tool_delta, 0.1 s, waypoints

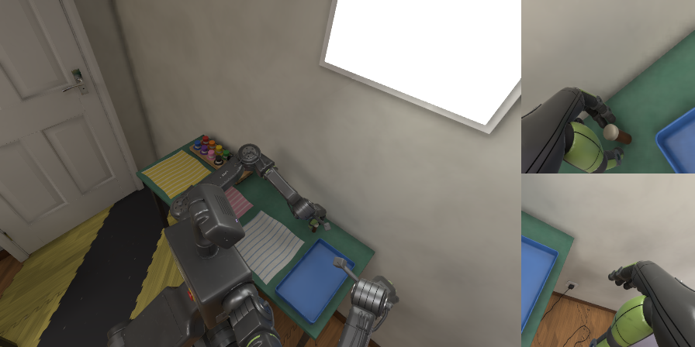R 346 822 307, 0 100 0, 83 0 56, 96, tips 15 -12 123, 21 106 124, 4 106 125, -13 107 122, -28 104 102. L 284 1025 691, 1 100 1, -72 1 -69, 35, tips 15 -21 124, 23 -72 126, 6 -72 125, -10 -40 66, -22 -39 59. Base. Camera 1076, 3 72 69, 100 -5 0

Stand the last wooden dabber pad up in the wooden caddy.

R500500500500500500500 L500500505500499500499t500501500i500500500m500499500r500500500l500500500 B500500500
